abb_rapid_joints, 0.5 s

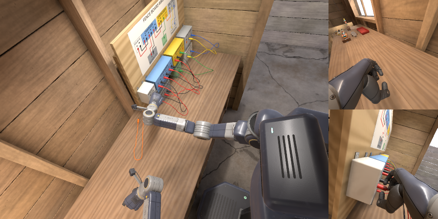R joints 4 56 -21 45 -52 -86 102, 700 -364 186, 40 -47 -79, -5 -87 49, 11, tips 18 29 107, 18 66 108, 7 43 71, -10 41 63, -22 40 56. L joints 36 74 -100 97 31 -96 146, 554 197 114, 42 -13 -90, -30 -95 0, 10, tips 18 -29 106, 17 -65 108, 7 -43 74, -10 -40 66, -21 -39 59. Torso joints 635. Base. Camera 201 184 1047, 37 -46 -81, -89 -43 -16
T_ROB_R: MoveAbsJ [4.0,56.3,-21.1,45.3,-51.9,-86.5,102.1], vmax, fine, tool0;
T_ROB_R: g_MoveTo 10.6;
T_ROB_R: Set_thumb [17.7,28.8,106.8];
T_ROB_R: Set_index [17.7,65.8,108.1];
T_ROB_R: Set_middle [6.6,43.0,70.8];
T_ROB_R: Set_ring [-10.1,40.7,62.7];
T_ROB_R: Set_little [-21.7,39.8,56.2];
T_ROB_L: MoveAbsJ [36.1,74.4,-99.7,97.5,30.8,-95.6,145.8], vmax, fine, tool0;
T_ROB_L: g_MoveTo 10.2;
T_ROB_L: Set_thumb [17.8,-29.0,106.2];
T_ROB_L: Set_index [17.5,-64.9,107.8];
T_ROB_L: Set_middle [6.7,-43.5,74.5];
T_ROB_L: Set_ring [-9.7,-40.4,65.9];
T_ROB_L: Set_little [-20.9,-38.8,59.4];
Set_torso [634.6];
Set_base [0.0,0.0,0.0];

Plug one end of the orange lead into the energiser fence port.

T_ROB_R: MoveAbsJ [4.6,54.4,-21.0,53.8,-51.4,-89.7,96.6], vmax, fine, tool0;
T_ROB_R: Set_thumb [17.6,28.0,107.1];
T_ROB_R: Set_index [17.8,65.6,108.1];
T_ROB_R: Set_middle [6.6,43.1,73.6];
T_ROB_R: Set_ring [-10.1,40.6,65.5];
T_ROB_R: Set_little [-21.2,40.1,58.9];
T_ROB_L: g_MoveTo 10.4;
T_ROB_L: Set_thumb [17.7,-29.3,105.7];
T_ROB_L: Set_index [17.4,-64.7,107.8];
T_ROB_L: Set_middle [6.7,-43.6,74.7];
T_ROB_L: Set_ring [-9.7,-40.3,65.3];
T_ROB_L: Set_little [-20.8,-38.7,58.5];
Set_base [-0.1,0.0,0.0];
